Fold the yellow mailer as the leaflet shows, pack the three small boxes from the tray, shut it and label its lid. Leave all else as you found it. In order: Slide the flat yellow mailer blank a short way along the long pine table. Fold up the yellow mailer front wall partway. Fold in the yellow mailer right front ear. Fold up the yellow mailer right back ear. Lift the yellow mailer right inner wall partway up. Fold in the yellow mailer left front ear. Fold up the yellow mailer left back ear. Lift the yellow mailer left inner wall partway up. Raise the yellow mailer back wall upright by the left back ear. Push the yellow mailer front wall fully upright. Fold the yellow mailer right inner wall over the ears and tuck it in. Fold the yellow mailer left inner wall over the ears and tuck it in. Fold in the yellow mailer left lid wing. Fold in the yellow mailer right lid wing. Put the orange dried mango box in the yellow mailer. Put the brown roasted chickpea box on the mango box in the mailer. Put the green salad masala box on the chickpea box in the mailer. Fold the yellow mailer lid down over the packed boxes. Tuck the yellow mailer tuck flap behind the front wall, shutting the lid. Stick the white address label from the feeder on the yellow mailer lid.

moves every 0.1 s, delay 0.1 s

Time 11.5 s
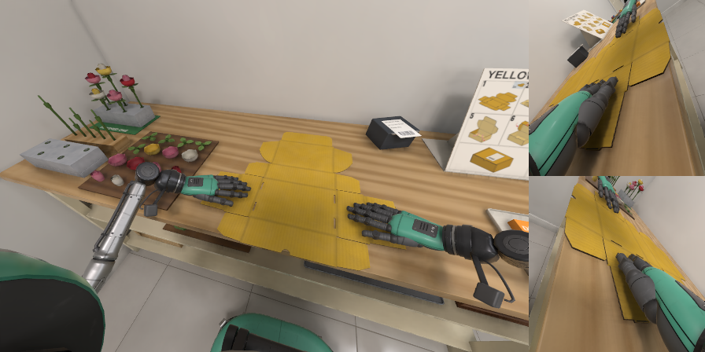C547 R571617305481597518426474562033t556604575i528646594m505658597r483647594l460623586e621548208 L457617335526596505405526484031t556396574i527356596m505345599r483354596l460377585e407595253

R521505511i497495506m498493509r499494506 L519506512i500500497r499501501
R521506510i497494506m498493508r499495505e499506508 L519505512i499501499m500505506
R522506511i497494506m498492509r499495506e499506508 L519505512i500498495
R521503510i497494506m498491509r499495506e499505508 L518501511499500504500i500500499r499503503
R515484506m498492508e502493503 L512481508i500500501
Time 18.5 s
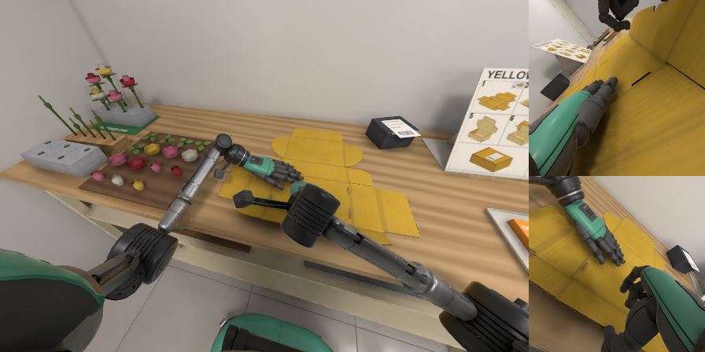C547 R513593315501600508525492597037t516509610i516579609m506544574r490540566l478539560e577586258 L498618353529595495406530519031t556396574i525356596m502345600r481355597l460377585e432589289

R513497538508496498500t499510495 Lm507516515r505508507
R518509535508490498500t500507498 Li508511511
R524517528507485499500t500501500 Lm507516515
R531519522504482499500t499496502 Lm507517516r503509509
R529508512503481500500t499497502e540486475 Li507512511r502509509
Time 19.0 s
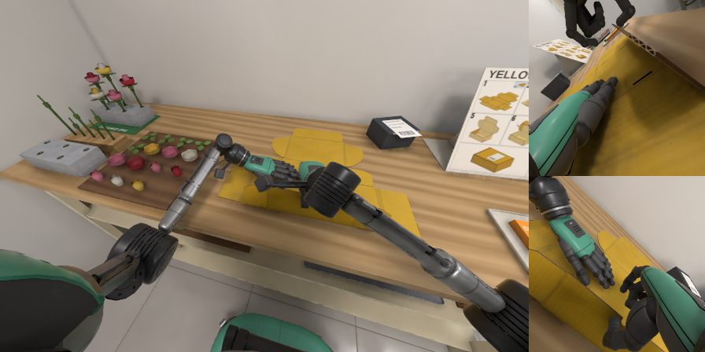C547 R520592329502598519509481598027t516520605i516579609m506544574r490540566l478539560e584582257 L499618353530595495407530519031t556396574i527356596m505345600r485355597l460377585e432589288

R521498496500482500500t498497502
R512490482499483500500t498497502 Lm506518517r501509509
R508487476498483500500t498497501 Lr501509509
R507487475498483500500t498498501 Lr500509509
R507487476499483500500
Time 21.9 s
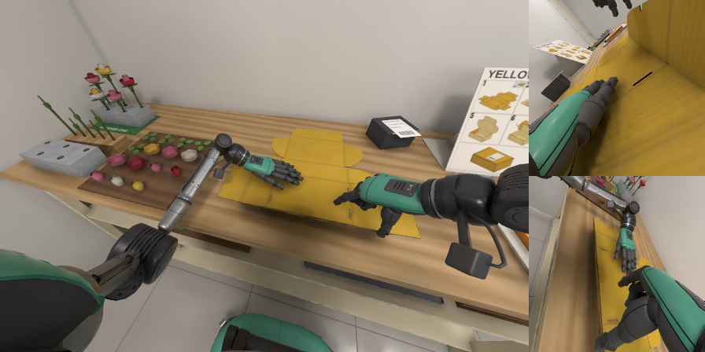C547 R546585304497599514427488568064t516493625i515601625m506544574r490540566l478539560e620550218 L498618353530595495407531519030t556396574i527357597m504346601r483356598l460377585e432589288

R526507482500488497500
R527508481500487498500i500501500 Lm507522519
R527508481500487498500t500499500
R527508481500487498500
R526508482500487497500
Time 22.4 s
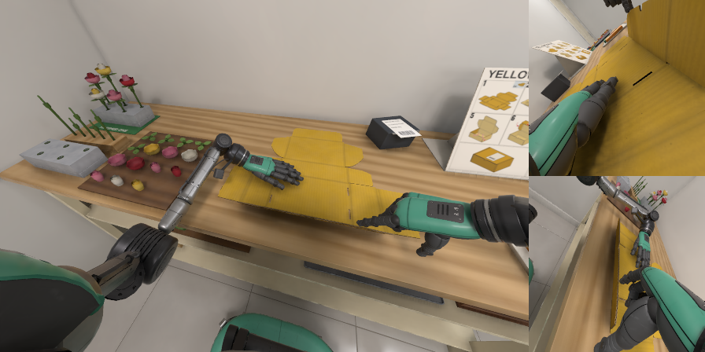C547 R560589293499599515414491550072t515488623i515606623m506544574r490540566l478539560e621530204 L498618353530595495407531519030t556396574i527356597m504346601r483356598l460377585e432589288

R525513489500489498500
R521520497499491498500 Lm507523520r496504504
R516527507499494499500
R511528516 Li506510509
R511516522 Lr497504504
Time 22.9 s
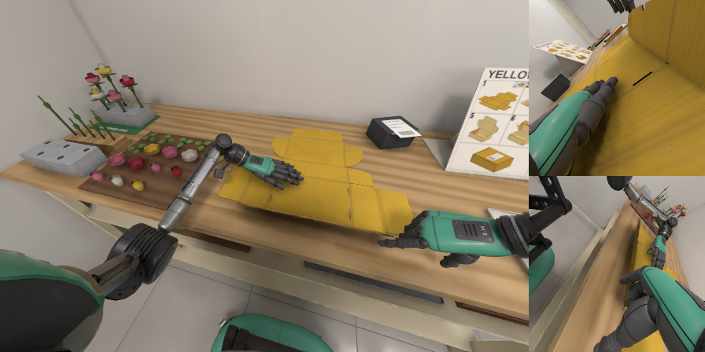C547 R572597289500599515406495534072t515488623i515606624m506544574r490540566l478539560e621526201 L498618353530595495407531519030t556396574i527356597m504346601r482355598l460377585e432589288

R513499526499498499500
R511488529497498497500
R506485531494499495500e498537532 Lm508523519
R499484531493500494500 Lr498503504
R492484531492501494500 Lm508524519
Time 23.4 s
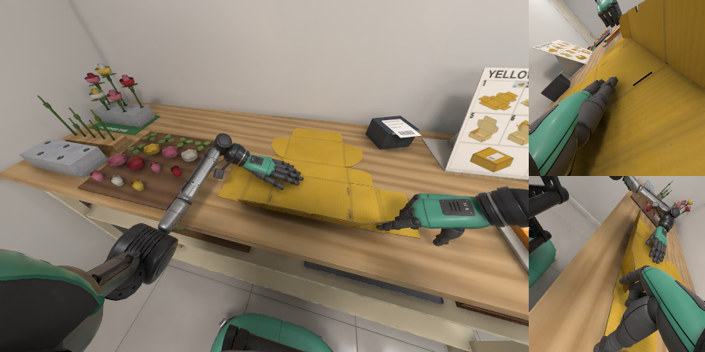C547 R577598302502599510405499532072t515488623i515605624m506544574r490540566l478539560e621544212 L498618353530595495407531519030t556396574i527357597m504346601r482356598l460377585e432589288

R486486528492501494500 Lr498503503
R481488526492501494500 Li505509509r499502502
R475490521492501494500i499502499 Lr499502503
R471492517493501494500 Lm508524520r499503503
R469495511493501494500
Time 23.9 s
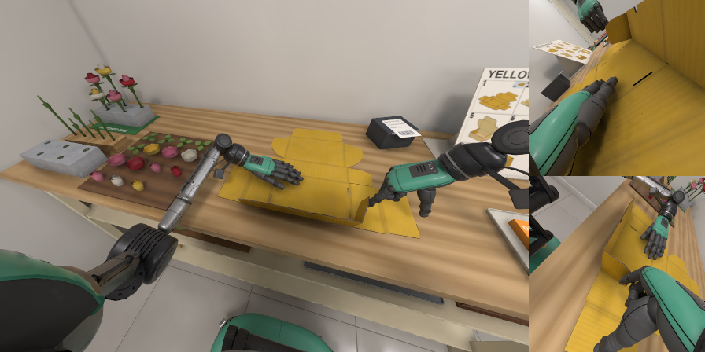C547 R570591314512599496406513532072t515488623i515604624m506544574r490540566l478539560e616556235 L498618353530595495407531519030t556396574i527357597m504346601r481355598l460377585e432589288

R467498505493501494500 Lm507525520
R467502499492501494500i500505498 Lr500503502
R468505494492501494500 Lr500502501
R472509488492501494500 Li505508508r500502501
R476511485493501495500i500506498 Lr500502500
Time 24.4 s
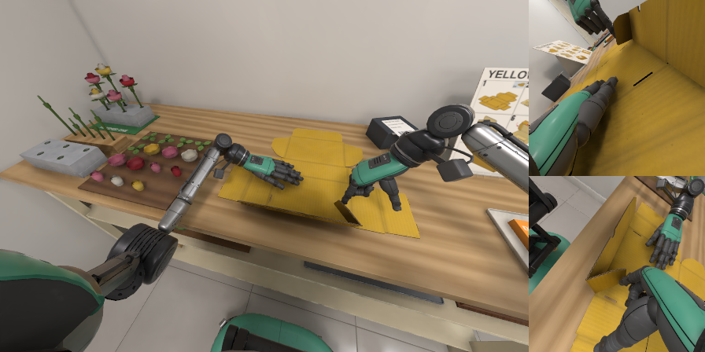C547 R554590315523596482409527531071t515488623i515603624m506544574r490540566l478539560e608559250 L498618353531595495407531519029t556396574i527357598m504347602r482356599l460377585e432589288

R485509489495501497500
hold
R499501500 Li504508508m507525520
R500500501500500500500 Lr501502501
R501499501t500507501i501497501 Lm507525521r500499499
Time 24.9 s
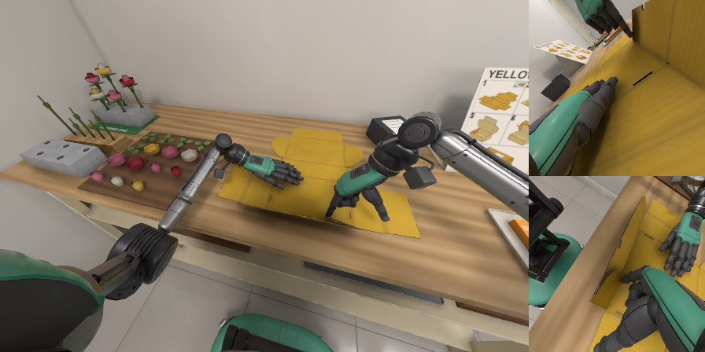C547 R547593310527593476411534530074t515488623i515609622m506544574r490540566l478539560e606560253 L498618353530595495407531519030t556396574i527356597m504346601r482356597l460377585e432589288

R506487501500500503500t500513502i501490503 Lr501499498
R512473501501500506500t500515500i500486502 Lr500498498
R519469507504500508500t500513495i500488501e511487491 Li504509509m507526522r501503504
R522474513507501508500t500512489i500492499 Lm507527522r500500502
R524483520509501508500t500511485i500491491
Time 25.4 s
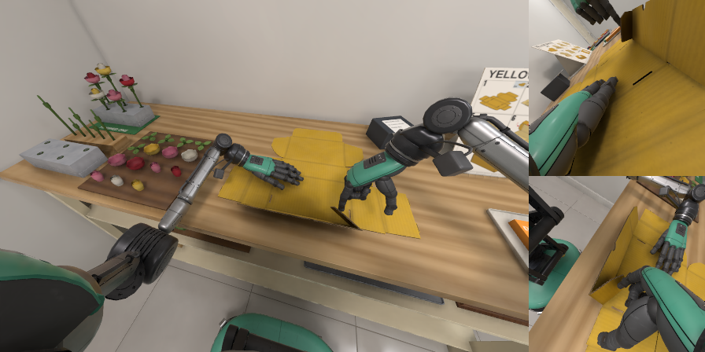C547 R551585311521595478409527531050t515504623i515593626m506544574r490540566l478539560e608557251 L498618353530595495407531519031t556396574i527356596m504345600r482355595l460377585e432589288

R524491525511501508500t500505490i500489484 Lr500499499
R524498529511501507500t500503496i501491489 Li504510509m507527522r500501502
R524503531510502506500t500511496i501489495m500500498r500500498l501500498 Lm507528522
R521510532508502505500t498501498i500499496m500499500r500501500l501500500
R519515533506503505500t500499498i500501496r500500501 Li503510509
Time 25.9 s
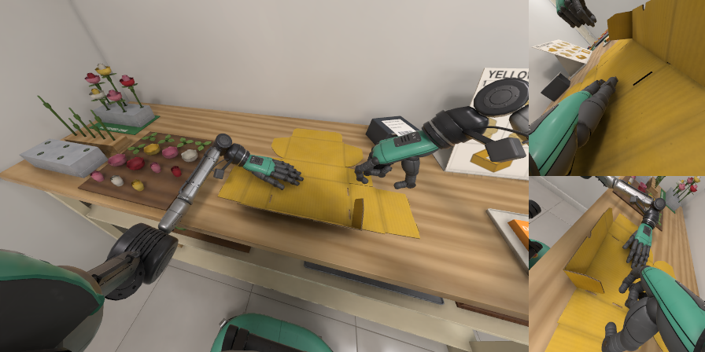C547 R563580324508600495407509537031t515515610i516578613m506544574r490540566l478539560e611556247 L498618353530595495407531519030t556396574i527357596m504346601r482354597l460377585e432589288

R517518533505504505500m500500501r500500501l500500501 Li503510509m507528522
R516519533505504504500 Li503509509
R516520533504504504500
R515520533504504504500 Lm507528522
R511524530504503503500 Li503510510r501501500
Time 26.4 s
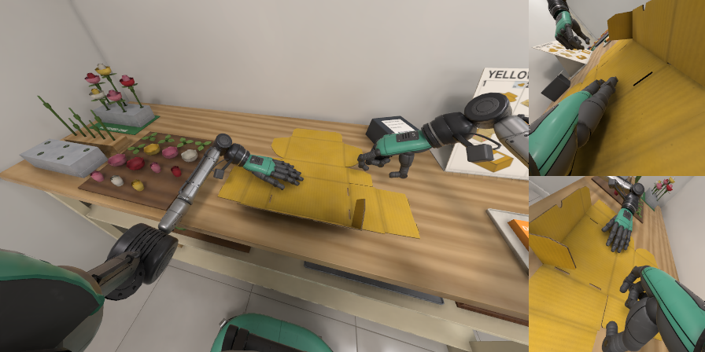C547 R572589341499600504409497542032t515515608i516579609m506544574r490540566l479539560e607560252 L498618353530595495407531519030t556396574i527357597m504346601r482355597l460377585e432589288

R506529525503502502500 Lm507529522
R500531518 Li503509509
R496529511e492506506 Lr500501501
R495524506e496505502
R497518503e497505500 Lr500502502
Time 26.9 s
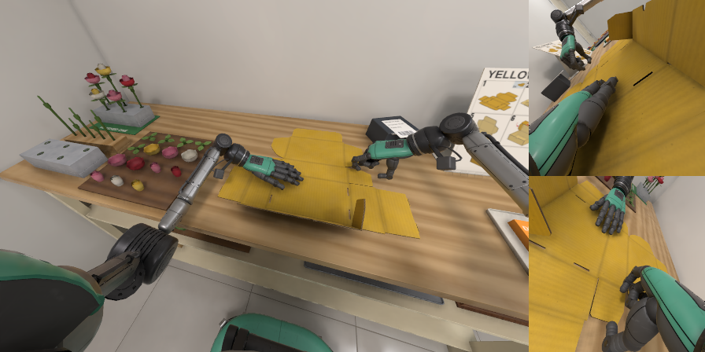C547 R574602352495600507411492545032t516515608i516579609m506544574r490540566l479539560e600563258 L498618353530595495407531519030t556396574i527357597m504346601r483355597l460377585e432589288

R496511502e497504500
R493503503
R490502503 Lr500502502
R490502504 Lr500501502
R491502503500500501500t501501501 Li503508508
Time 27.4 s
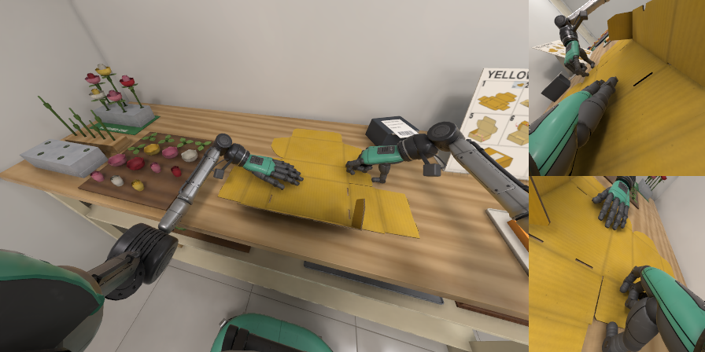C547 R572607353496600508411493545033t515513608i516579609m506544574r490540566l479539560e599565259 L498618353530595495407531519029t556396574i527357597m504347602r482356598l460377585e432589288

R493501503t501502500 Lr500502502
R494500502t502504500 Lr500500501
R494498502 Li502507508r500499500
R493492502t502505499 Lm506527521
R492486503t503506498 Li501507507
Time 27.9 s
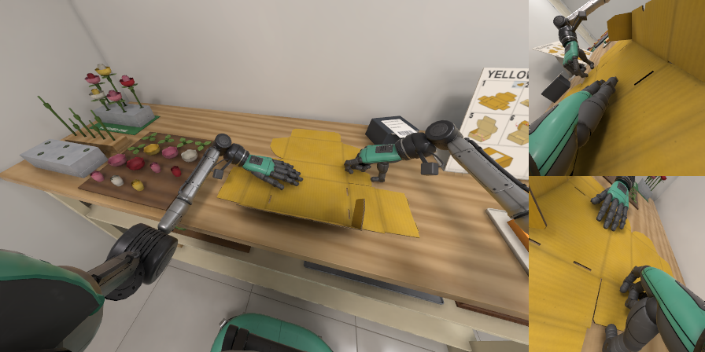C547 R571606353496600508411493545035t514511610i516579609m506544574r490540566l479539560e599564259 L498618353531595495407531520029t556396574i528357598m505347602r483355598l460377585e431589288

R489480504t503507497
R485478504 Li501506506r500499498
R479478506t503508496 Li500507507
R472480508 Lr500499499
R465487510t503508497 Lr500499499
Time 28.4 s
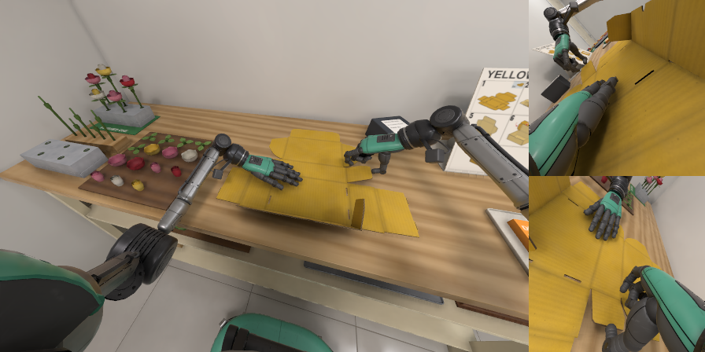C547 R568596354496600509411493545035t515512609i516579609m506544574r490540566l479539560e599562261 L498618353531595495407531520029t556396574i528357598m505347602r483355598l460377585e431589288

R461497511t502506498 Li500506506
R462509511 Li500506506m506526520r499498497
R465518511t501499501
R468518511t501498502
R471516509t500497502e487503508 Lr500501500
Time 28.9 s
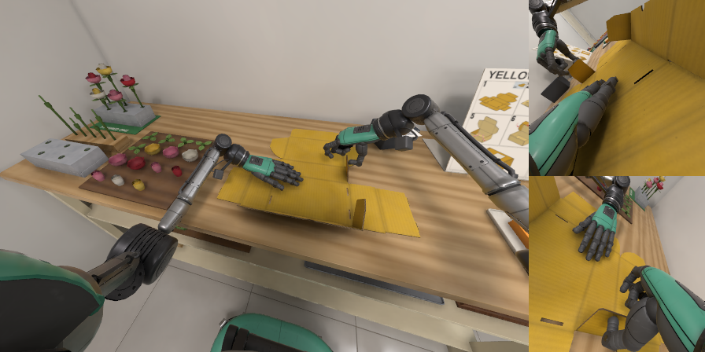C547 R551593358496600508411493545027t517520605i516579609m506544574r490540566l479539560e593562267 L498618352531595495407531520030t556396574i528356597m505346601r482354597l460377585e432589288

R476521507t499497502 Li499507507
R481525506 Lr500500499
R489520504t499498501 Lm505527521
Rt499498501 Li499506506
R500502502 Lm505526521r500499498
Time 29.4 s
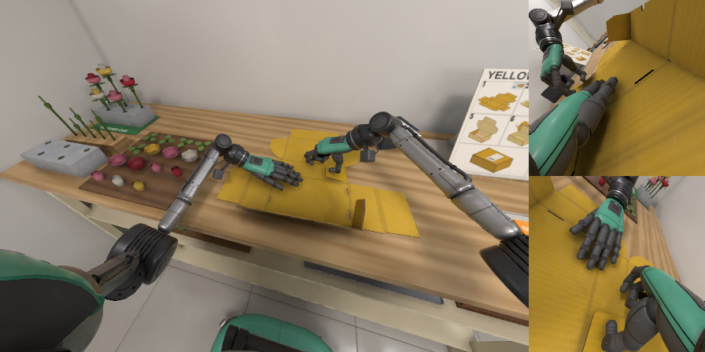C547 R540603361496600508411492545031t516516608i516579609m506544574r490540566l479539560e587565270 L498618353531595495407531521029t556396574i528357597m505347602r483356598l460377585e432589288

Li498506506
R502499501500500501500t499499500 Lr500499497
R510482497502499505500 Lr500499497
R520464493504498510500 Lr500498496
R532457490503497510500 Lr499497495
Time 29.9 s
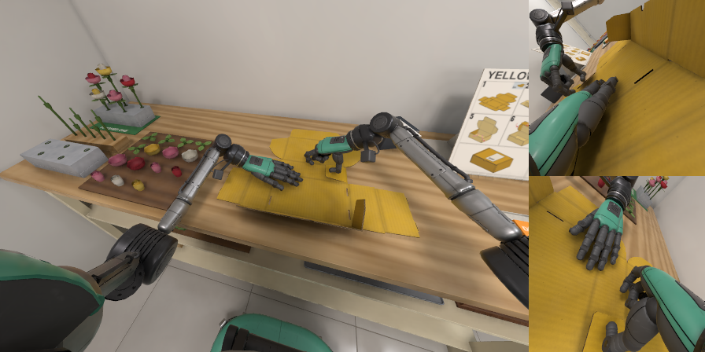C547 R541601361493599509411490545033t515514608i516579609m506544574r490540566l479539560e589565269 L498618352531595495407531521030t556396574i527357597m505346602r482355598l460377585e432589288

R540462487500496507500 Li498506507r499497494
R545472483498496503500t501501500 Lr499496493
R547483478496496501500 Lm506526521r500496493
R545498471496496499500 Lr500497496
R542511466497496497500e524499472 Lr500499499
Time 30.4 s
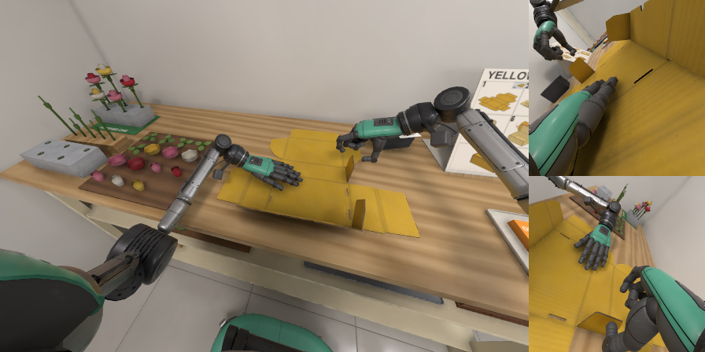C547 R560583353482598510410480539032t516514609i516579609m506544574r490540566l479539560e599561261 L498618352531595495407531521030t556396574i527356596m504346601r482353595l460377585e432589288

R539519462497496496500e524500467
R538520461497496495500
R537520461497495495500
R536521462497496496500
R527528466498497497500
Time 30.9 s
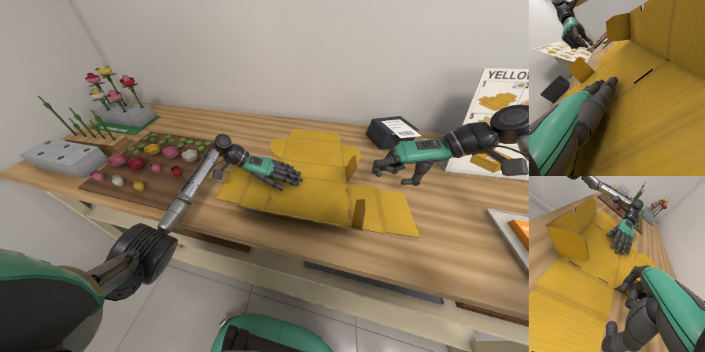C547 R580591333489599505407488533032t516515608i516579609m506544574r490540566l479539560e610561245 L498618352531595495407531521030t556396574i527356597m504346601r482352594l460377585e432589288

R515535472498498498500
R505535484499498499500
R499528495499499499500 Li499507507
R495517501
R493507503
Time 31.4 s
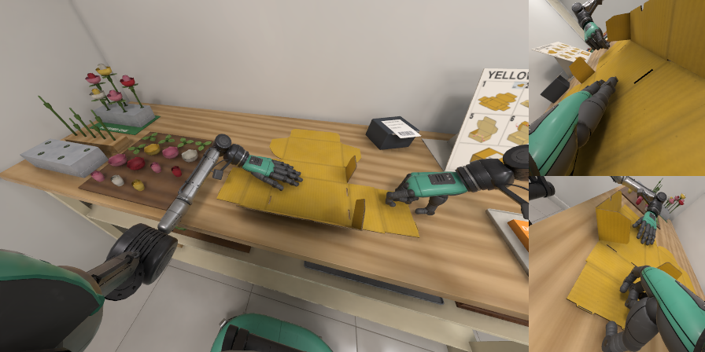C547 R588606321492600503405492530032t516515608i516579609m506544574r490540566l479539560e614563233 L498618353531595495407531521030t556396574i527356597m504346601r482352594l460377585e432589288

R492503503
R492502504
R493502503
R494502503t500501500
R495500503
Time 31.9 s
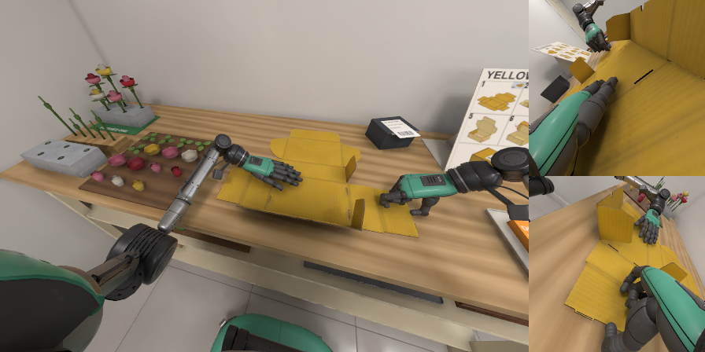C547 R585607321494600502405493530034t516512609i516579609m506544574r490540566l479539560e613564234 L498618353531595495407531521030t556396574i527357597m504346601r482352594l460377585e432589288

R494498503t500503499
R494493503t499504498
R493487503t499506498 Lm506527522
R491481503t499507497
R487479504
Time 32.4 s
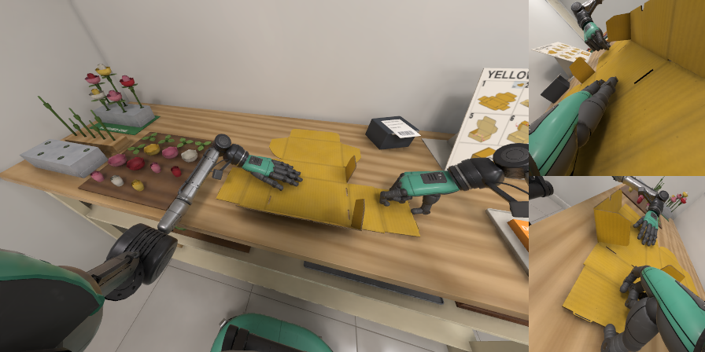C547 R584604321493600502405493530036t516510610i516579609m506544574r490540566l479539560e613563234 L498618353531595495407531521030t556396574i527357597m504346601r482352594l460377585e431589288

R481478506t499508496e501494507
R478479507t499509496
R492488504
R512503499t499509496
R523519497
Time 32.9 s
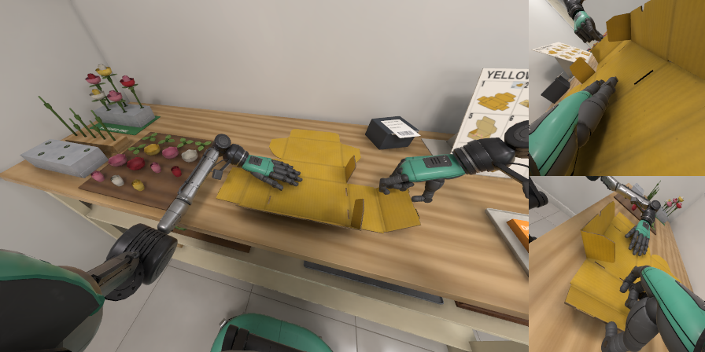C547 R580593323494600502405493530031t516515607i516579609m506544574r490540566l479539560e614560237 L498618353531595495407531521029t556396574i527357597m504347602r482352594l460377585e432589288

R522526497t500499501 Lm506527521
R511529498t500495503
R501527501t500494503
R489519504 Li498507507
R481506507
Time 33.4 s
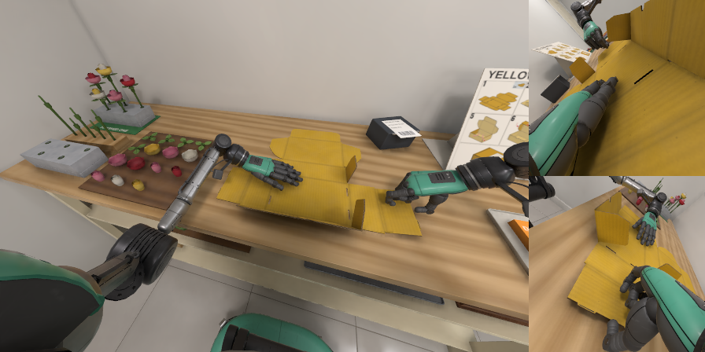C547 R587605321493600502405492530030t515516608i516579609m506544574r490540566l479539560e614562233 L498618352531595495407531521030t556396574i527357597m504346602r482352594l460377585e432589288

R478488507
R481473506
R481464506
R478464506
R475465508500500502500e499493512
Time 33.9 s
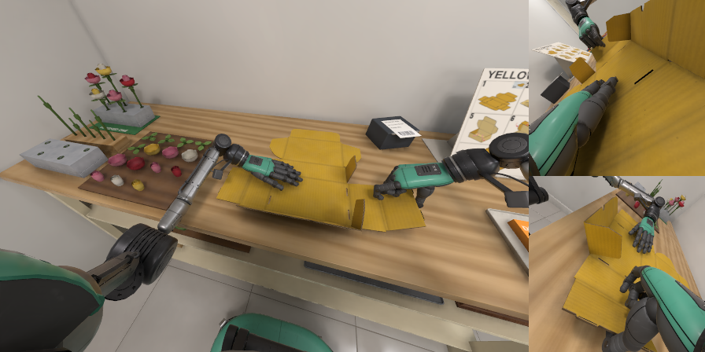C547 R577597323493600502405493530033t515514608i516579609m506544574r490540566l479539560e613562237 L498618353531595495407531521029t556396574i527357597m504347602r482352594l460377585e432589288

R473468509501500505500
R470472509502500507500
R467476509502500508500
R464481510503500509500t501501499
R463486511503500510500
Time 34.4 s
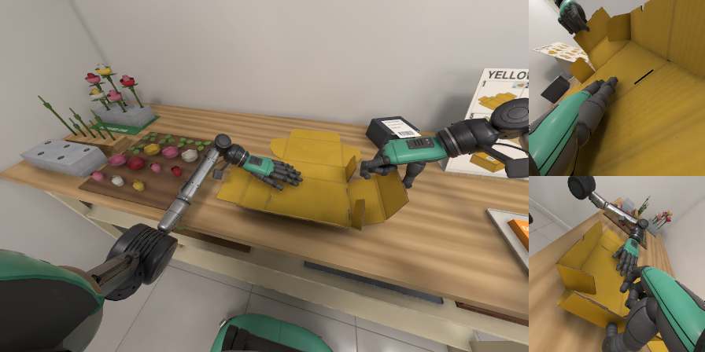C547 R562581327485599505406484530033t515514608i516579609m506544574r490540566l479539560e611561243 L498618353531595495407531521029t556396574i527357597m504347602r482352594l460377585e432589288

R461491512503500511500t501501500
R464495511503500511500
R492494504501501504500 Li499506507m507526521
R527489495498501496500
R549482490497500491500e517477491
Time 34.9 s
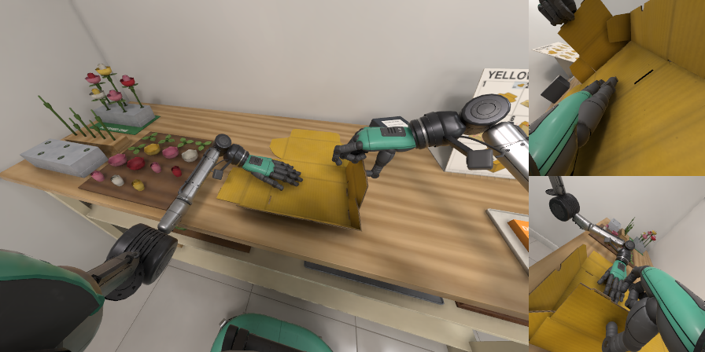C547 R546575330471595509409469528033t516514608i516579609m506544574r490541567l479539560e607565248 L498618352531595495407531521030t556396574i527357597m504346602r482352594l460377585e432589288

R551481489496500490500t500501500
R535487494497500492500 Li498506507m506527522
R515495499t499500500
Lm506527522
Rt500499500 L500516497i498508509m506528522
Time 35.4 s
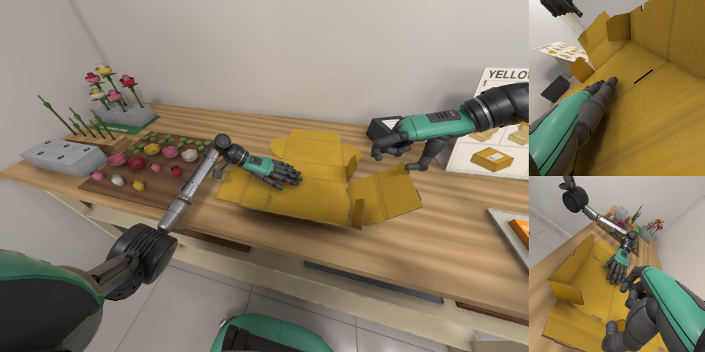C547 R565567326484598505406483530031t516515608i516579609m506544574r490540566l479539560e612557245 L498618352531595495407531521030t556396574i527356597m505346601r482352594l460377585e432589288

Li498507507
Li498510510
Li499506506
R501502502
Li499505504
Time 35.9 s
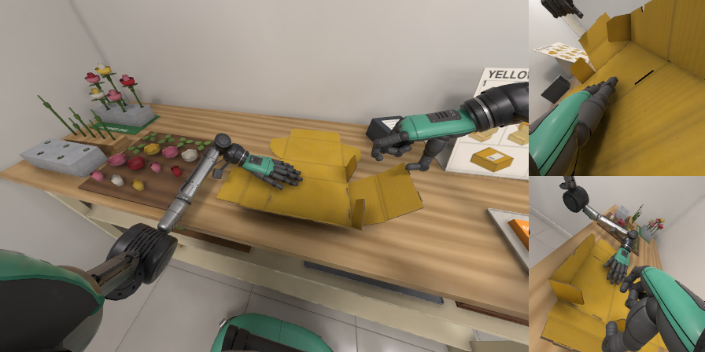C547 R565567326484599505406483530032t516514608i516579609m506544574r490540566l479539560e612557245 L498618352531595495407532521029t556396574i527358598m504347603r482352594l460377585e432589288

Li499505504
Li499505504
Li499505503m506526520
Rt500500501i500501502m500500501
Rt501496507i500506509m500500510 Li499504502
Rt501488513i502515515m499512532 Li499505503
Rt498479514i506522513m499541547 Li499502502
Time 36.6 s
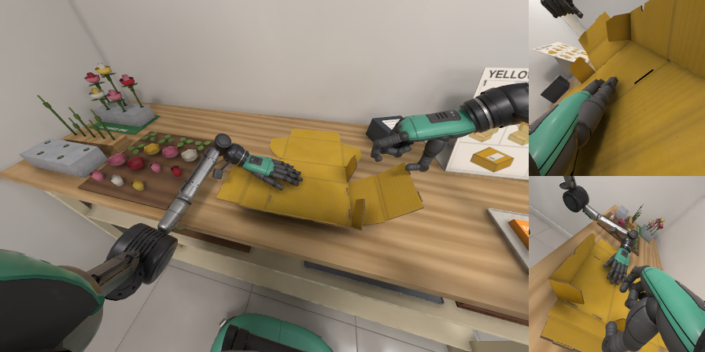C547 R565568326484599505406483530034t516514610i516581612m506543576r490540566l479539560e612557245 L498618352531595495407531521030t556396574i527357596m505346601r482352594l460377585e432589288

Rt499479508i505517506m500555539 Li499501501
Rt500486503i506507502m501550520
Rt500494500i504504500m502529504 Li499505506
Rt500497500m501513500
Li499505507m506529523
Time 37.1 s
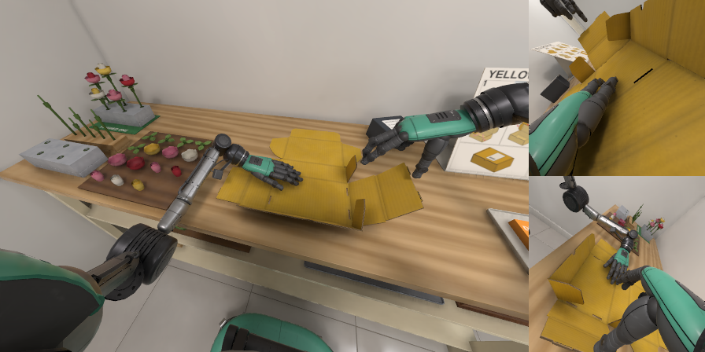C547 R565568326484599505406483530096t516489623i523604625m506602626r490540566l479539560e612557245 L498618352531595495407531521030t556396574i526356595m505345600r482352594l460377585e432589288

Rt500504501i500499501m500500499 L500515497i499503504
R486504504499499498500t500508501i500495501m500493500 L500500497i499504505
R466507507498497495500t500508501m500490500 L500480497i499506507
R451511509498496493500t499506500i500495500m500494500 L493465495501501511500i500504504
R448514509498496492500i500496500m500496500 L482459491502500511500i501498498m503522515
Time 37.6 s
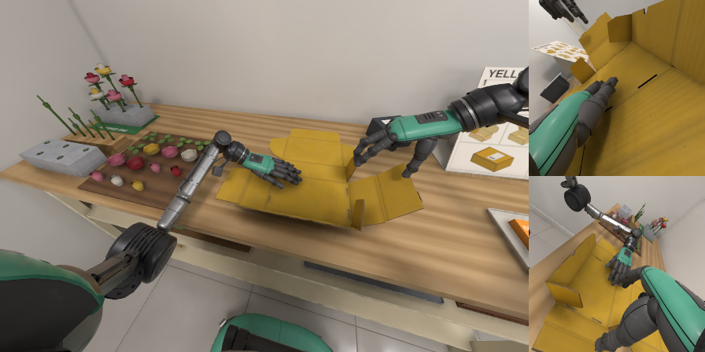C547 R559569327487599503405486528090t516495624i524600626m506600625r490540566l479539560e610557248 L498614352528596495406528521024t556396574i526360600m506355610r482352594l460377585e431588288

R454524507499497493500t500506501i500498500m500498500r500500499l500500499 L475456488502500510500i501496496m502510506
R464535505499499495500t500499500i500499500r499500500 L474455488502500509500i501496496m496484489
R473544504499500497500t500499500r499500500 L474457487502499508500m495477484e479486506
R478547505500500497500r500500501 L474460485502499507500m494477483e466480505
R483545504500500498500 L473470476502499505500e459484495
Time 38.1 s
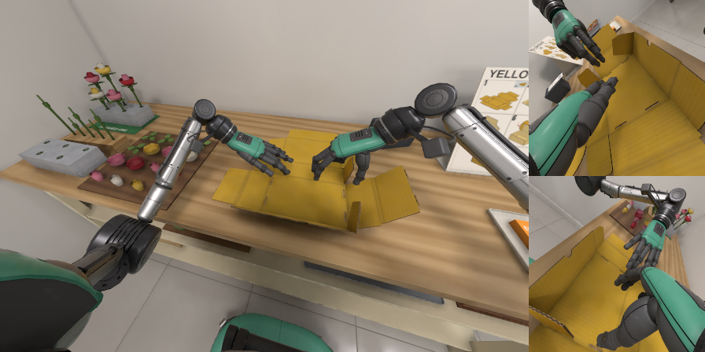C547 R538583330497600500403497525083t515499625i524596626m506596625r490540566l478539559e601562258 L486593346513599498403513521022t556396574i527357597m507361615r482352594l460377585e422584291

R488541502r501500500l501500500 L471482467503498502500m499493492
R494532500 L470491460505497501500m500496495
R498524499 L471495457506497501500
R500517500 L471497456506498501500
R501514500 L471498457505498500500e474507453
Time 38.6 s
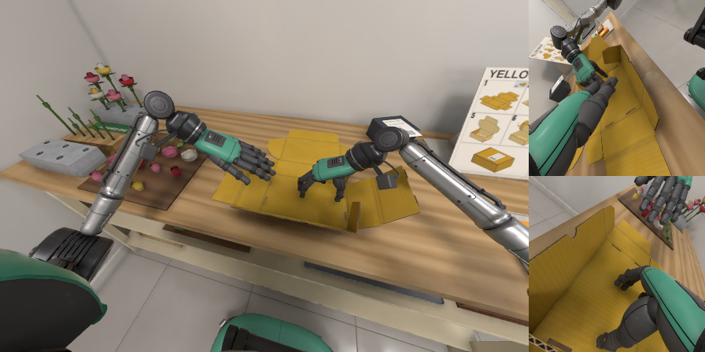C547 R533602332499600500403499525083t515498624i524596626m506596625r490540566l479539559e597569257 L471583330508599507402506518029t556396574i527357597m504347602r482352594l460377585e402581280

R501515499 L479499470504498500500e484506464
R502515499499500499500m500502501 L491501487
hold
Rt501502501
Rt501503501m500503502
